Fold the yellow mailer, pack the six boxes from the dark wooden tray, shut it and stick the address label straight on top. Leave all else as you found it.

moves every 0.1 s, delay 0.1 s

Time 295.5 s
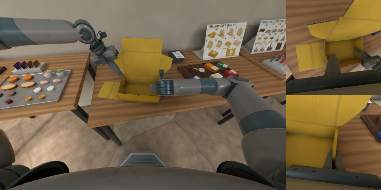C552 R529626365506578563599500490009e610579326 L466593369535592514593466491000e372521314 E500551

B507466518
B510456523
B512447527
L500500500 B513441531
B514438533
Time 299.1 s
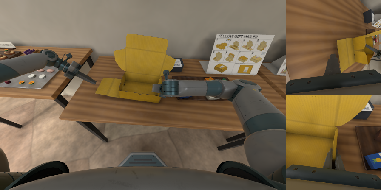C552 R529626365499577563599510490009e615580322 L414621377565576505576436493000e350550293 E500551

L530513497501499500500
L526497497505495500500
L523487496510491499500e489491484
R500499499500500499500 L521480496513489499500e485489477
R500499499500500497500 L520476496514489499500e485488476
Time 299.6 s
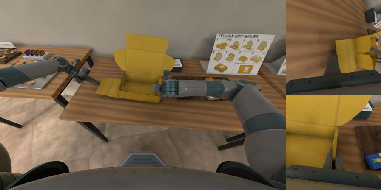C552 R529626365499578563599510490009e615580322 L425627377564576510576436493000e350552294 E500551

R497498499500500496500 L523476496514489498500
R498499499500500495500 L522476497514489498500
R497499499500501495500e486494510 L523476496513489498500
R498498499500501496500 L524474496512490497500
R498498500 L525473495511491497500
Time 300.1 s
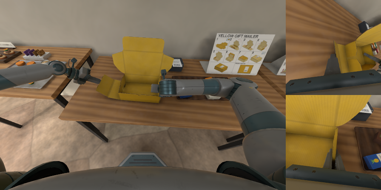C552 R529626365504578563600503491009e611579325 L432618376562571534577436493000e345547284 E500551

R499499500500501499500 L526474495511492497500
L530474495509494497500
L534476495507496496500
L535479494
L533478496503498497514
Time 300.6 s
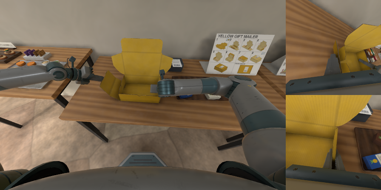C552 R529626365506578563600500491009e609578327 L442608375559563550575434494000e344544283 E500551

R500498499500501500500 L537477495502499496510
L542478495501499495540e512499522
Re498496502 L542487495500500493538e512503522
L538500495500500493540e511510521
L535513496500500496517
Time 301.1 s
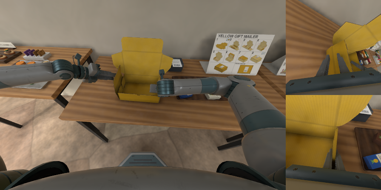C552 R529626365506578563600501490009e609577327 L456601374562559552572431494046e347544289 E500551

L532522495501500502515
L528528496501501511500
L522531497502501518488
L513532498502500523500
L505531499502500525483
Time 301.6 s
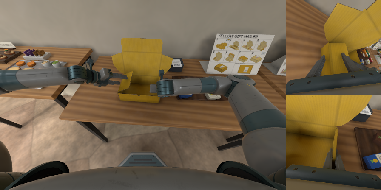C552 R529626365506578563600500490009e609577327 L467609372559562552575435493065e354550299 E500551

L501530498502500527500e533494538
L501528498502501529490e540491542
L499527499503500531492e545489544
L500525498505499531496
L498522499507499528495
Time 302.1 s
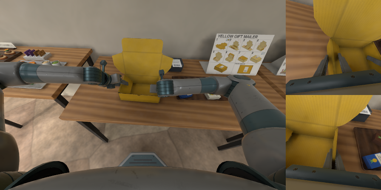C552 R529626366507578563599500490009e609577327 L467619373532577555594467491042e366547314 E500551

L499518498508499523500
L498513499505499515500
hold
L498503499501500503500
L498501499500500501485
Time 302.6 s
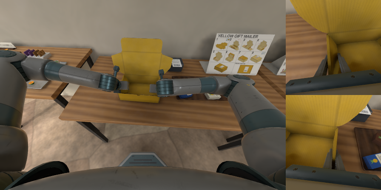C552 R528626365506578563599500490009e608577327 L467625372509578562600496491037e380548325 E500551

L495500500500500502500
L492500500500500504471
L493500500
L495501499500500504490
L498502499500500503493
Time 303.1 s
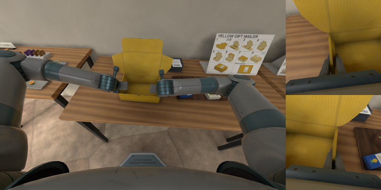C552 R529626365507578563599500490009e609577327 L464625373507577563600498491010e379547324 E500551

L500501499500500502494
L501500499500500500495
L501500499500500500495
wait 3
R499499499500500501519
hold
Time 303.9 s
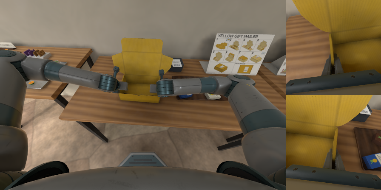C552 R529626365507578563599500490009e609577327 L464625372506577563600500491009e380547324 E500551

hold
hold
R500487497e500485505
R499465494e498456513
R499445492497500500500e498434516
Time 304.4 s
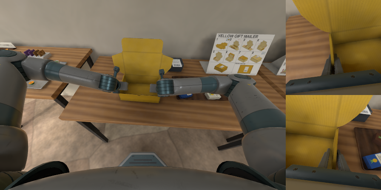C552 R528622365506578563599500490028e609572328 L464625372506577563600500491009e380547325 E500551

R499434494491500500500e501430513
R493435499484500502495e498439509
R482441506478499503500
R465454511476498506490
R448470514479498507500
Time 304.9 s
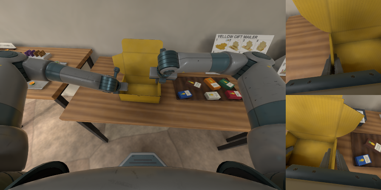C552 R526602365505587549600500490013e607553332 L464627372506577563600500491009e380548325 E500551

R436484516483499508494
R430492516486499508500
R428498516488499509495
R428502515489499509500
R428508515491499509500
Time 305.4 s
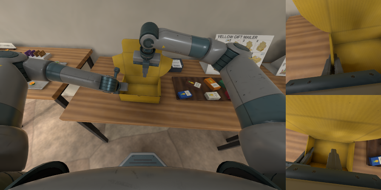C552 R500597371494596527599509491000e589548340 L464627372506577563600500491009e380548325 E500551

R428513514492498508500
R428516513492498508500
R429517512493499508500
R441515510494499507500
R462510507
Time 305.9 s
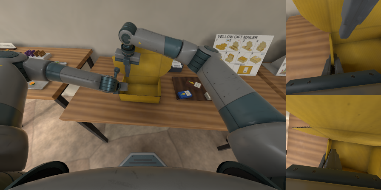C552 R470603377483598513598518491000e561553343 L465627372506577563600500491009e380548325 E500551

hold
hold
hold
hold
R501513499 L501500500500500500508
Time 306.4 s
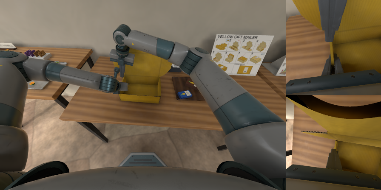C552 R465604378481597512597520491000e557554343 L464627372506577563600500491009e380548325 E500551

R502525499
R503530499500501501500
R504526499
R505522499
R506525499 L501499500500500500508
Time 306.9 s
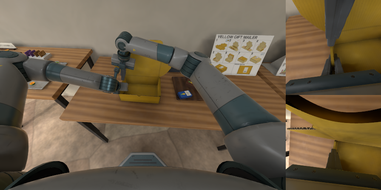C552 R465611379479597513597522490000e559559343 L464627373506577563600500491010e380549325 E500551

R505525499
hold
R505524499499500497500
hold
hold
hold
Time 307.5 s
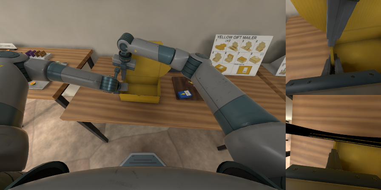C552 R465611380477597513597524490000e560560344 L464627373505577563600501491010e381549326 E500551

hold
R507502498 L500499500500500499490
R512482496500500495500
R528470489500500494500
R542461482502500494500 L501499499500500500517
R555463475502500493500
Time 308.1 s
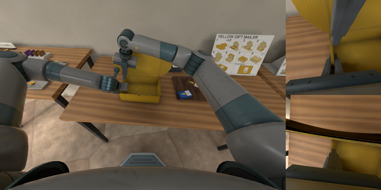C552 R470606377481597512598520490000e561556343 L465627372506577563600500490009e380548324 E500551

R562470472502500492500 L501496497
R565474472501500492500 L499478491
R565476471501500492500e546486493 L498456484e494471495
R565476471501500492500e548477490 L497438478e491459492
R566476471501500492514e550470487 L496432473e488453489
